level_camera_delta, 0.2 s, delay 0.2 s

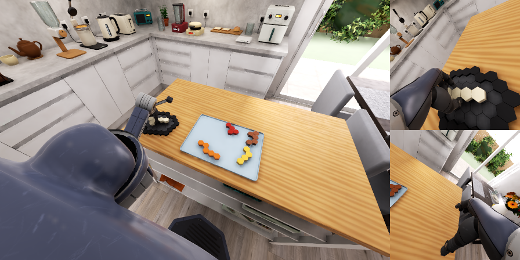R 498 278 159, 0 100 0, 58 0 81, 96, tips 15 -12 123, 21 106 124, 4 106 125, -13 107 122, -28 104 102. L -227 536 539, 2 100 2, 41 1 -91, 12, tips 15 -30 124, 16 -68 125, 6 -45 62, -10 -42 56, -22 -42 51. Base. Head 35 50. Camera 1434, 0 76 65, 100 0 0

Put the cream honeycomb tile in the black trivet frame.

R500500500500500500500 L501510499501499500488t502484496i502515496m500500500r499500501l500500500 B500500500
